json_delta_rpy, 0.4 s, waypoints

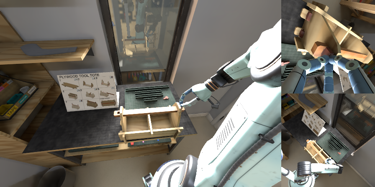R 275 -169 255, 16 54 -83, 23 80 56, 0, tips 0 -6 147, 5 6 147, -7 6 147. Base. Camera 45 180 696, 65 -25 -72, -37 -93 0

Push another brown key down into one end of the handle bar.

{"arm": {"position": {"x": 0.7, "y": 1.4, "z": -15.2}, "rotation": {"roll": -0.3, "pitch": 0.1, "yaw": -0.1}, "grip": 0.25, "thumb": {"thumb_x": 0.0, "thumb_y": 26.2, "thumb_z": -19.0}, "index": {"index_x": -32.9, "index_y": -22.6, "index_z": -32.0}, "middle": {"middle_x": 33.5, "middle_y": -21.2, "middle_z": -31.0}}, "base": {"forward": -0.3, "left": -0.5, "turn_left": 0.0}}
